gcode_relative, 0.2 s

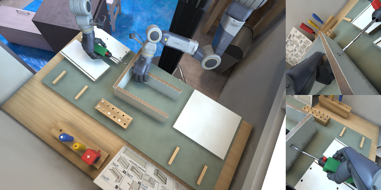R 416 -236 111, -42 26 -87, 91 8 -42, 36, tips 13 18 124, 21 69 125, 4 69 126, -13 69 122, -28 69 109. L 400 -5 70, -2 16 -99, -100 0 2, 10, tips 8 -34 123, 21 -59 125, 5 -58 125, -13 -57 122, -27 -56 110. Base. Camera 751 179 840, -33 -14 -93, -55 83 7

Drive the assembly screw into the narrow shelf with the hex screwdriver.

T1 G91 G1 X0.1 Y2.2 Z0.2 A0.0 B0.0 C0.0 S21.6
T1 M100 (thumb) 1.3 0.0 0.0
T2 G91 G1 X0.3 Y-0.1 Z-0.2 A0.0 B0.0 C0.0 S0.0
